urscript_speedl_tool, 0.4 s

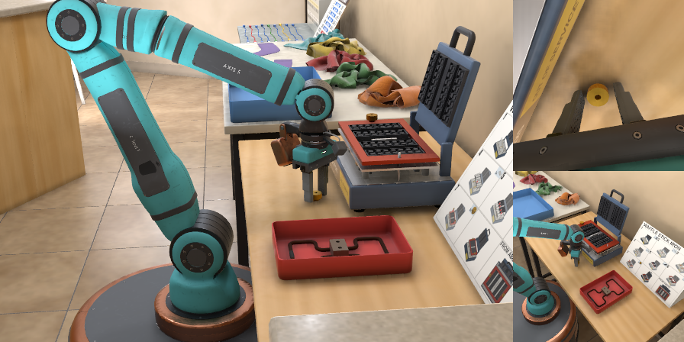R 117 622 1500, 0 100 0, -66 0 -75, 42. Camera 639, -1 35 94, 100 3 0

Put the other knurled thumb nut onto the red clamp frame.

speedl(in_tool([0.001, 0.000, -0.001, 0.00, 0.00, 0.00]), a=5)
rq_move(255)
